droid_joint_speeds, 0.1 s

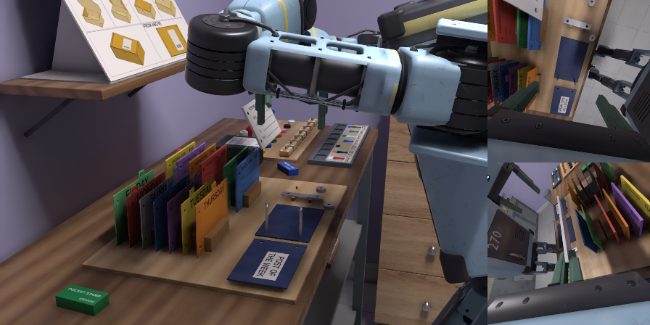R joints 93 57 -72 85 136 -89 -50, 468 -249 1062, -30 76 -58, 89 1 -45, 4. L joints 116 17 -81 117 102 -97 11, 336 20 1090, 0 0 -100, -100 -1 0, 110. Torso joints 468. Base. Camera 73 1080 1357, 31 -90 -31, -95 -32 0

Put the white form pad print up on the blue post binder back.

[-0.10, 0.00, -0.06, 0.07, 0.28, -0.16, 0.42, 1.00, 0.00, -0.01, 0.00, 0.00, 0.00, 0.00, 0.00, 0.00, 0.000, 0.000, 0.000, 0.00]
